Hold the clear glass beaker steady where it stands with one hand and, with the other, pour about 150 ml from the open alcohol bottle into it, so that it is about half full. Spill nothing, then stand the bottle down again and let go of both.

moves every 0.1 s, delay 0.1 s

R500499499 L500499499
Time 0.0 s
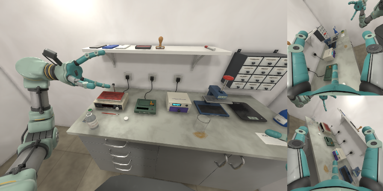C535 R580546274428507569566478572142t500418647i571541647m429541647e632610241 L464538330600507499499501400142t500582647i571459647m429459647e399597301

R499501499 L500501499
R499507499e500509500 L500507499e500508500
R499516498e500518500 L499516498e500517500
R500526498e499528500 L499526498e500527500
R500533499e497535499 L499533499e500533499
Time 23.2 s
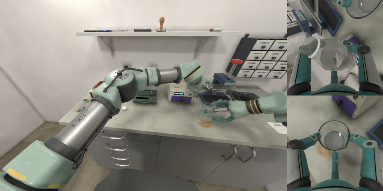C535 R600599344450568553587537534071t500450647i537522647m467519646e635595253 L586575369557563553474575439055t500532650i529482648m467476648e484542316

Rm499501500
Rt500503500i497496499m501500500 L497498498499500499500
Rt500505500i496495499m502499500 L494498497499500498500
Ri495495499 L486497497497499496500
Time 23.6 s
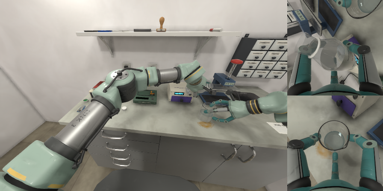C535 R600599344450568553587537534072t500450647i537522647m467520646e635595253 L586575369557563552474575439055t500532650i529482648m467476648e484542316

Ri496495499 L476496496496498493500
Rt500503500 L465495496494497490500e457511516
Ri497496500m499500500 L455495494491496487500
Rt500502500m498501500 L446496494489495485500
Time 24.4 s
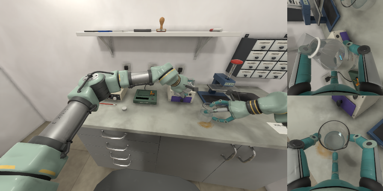C535 R600599344450568553586537534072t500450647i537522647m467519646e635596253 L563574367567556548496567426055t500532650i529482648m467476648e455549324

Rt500505499i496495499m502499500 L433501493485492482500
Ri495495499 L432502493485491482500
Ri496495499 L430503492485491483500
Rt500503500i497495499 L429504492485490484500
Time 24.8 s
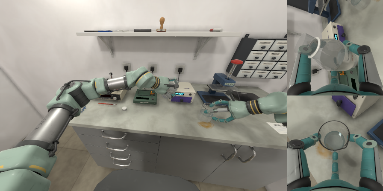C535 R600599344450568553586537534070t500451646i537522647m468519646e635596252 L540574365575548546518551416055t500532650i529482648m467476648e426561322

Rt500502500i497496499m499500500 L428504492485490485500
L428505493486490486500
Rt500502500i498497500m498501500 L428506493486490487500
L428507493488489488500
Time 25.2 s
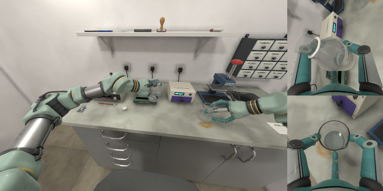C535 R600599344450568553586537534071t500451647i537522647m467519646e635596252 L518576363577543547535533412055t500532650i529482648m467476648e405569313

L428507492490489490500
Ri497496499 L428508492493489493500
Rt500504500i496495499m501499500 L428509492495489495500
Ri495495499m502499500 L429510493497489497500
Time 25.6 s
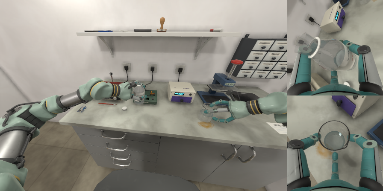C535 R600599344450568553587537534072t500451647i538522647m466519646e635596253 L499578361576541551547520414055t500532650i529482648m467476648e392572303

L429511493498489499500
Ri497495500 L430512493499489500500
Rt500503500m499500500 L430512493500488500500
Rt500502500i497496500m499501500 L430513492500488500500
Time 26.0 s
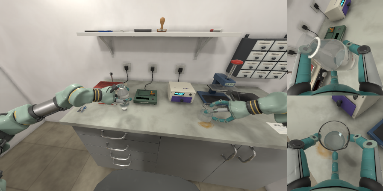C535 R600599344450568553587537534070t500451647i537523647m468519646e636596253 L476582360570540558557516420055t500532650i529482648m467476648e377572287

Ri497496499 L430514492500488500500
Ri498497499m499501500 L431516492500488500500
Rt500502500m499501500 L432518493500488501500
L434520493500488501500
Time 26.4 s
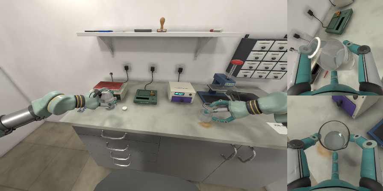C535 R600599344450568553587537534071t500451647i537523647m467519646e636596253 L454587358562540567567516428055t500532650i529482648m467476648e367569270

Ri497496500 L436522493500488501500
Rt500504500i496495500m502499500 L443523493500488500500
Rt500505499i495494499m503498499 L451523494500490500500
L462521495500492500500
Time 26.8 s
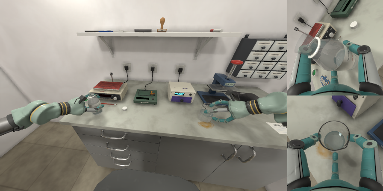C535 R601599344450568553587537534072t500451647i537523647m466520646e636596253 L433594357553540575576516437055t500532650i529482648m467476648e362563255

Rt500503500i497494499m500499500 L472518496
Ri497495500m499501501 L482513497500497500500
Rt500502500i498496500m498501501 L490509498
L495505499
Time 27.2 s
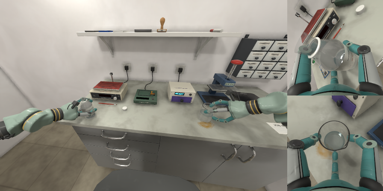C535 R601599344450568553587537534070t500451647i537522647m468518646e636596253 L423600356548540578580516443055t500532650i529482648m467476648e360560250

Ri498497499m499501500
Rt500502500m499501500
hold
hold
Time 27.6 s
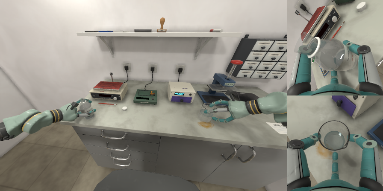C535 R600599344450568553587537534072t500450647i537522647m466520646e635596253 L421601356547540579581516443055t500532650i529482648m467476648e360560250

Rt500501500i499498500 Lt500492498i498502500m504505499
Rt500501500i500500501 Lt500499500i499500500m500500501
Rt500499500i501501500m499501500 Lt500502500i501499500m498499500
Rt500497500i503501500m497501500 Lt500503500i502499500m497499500
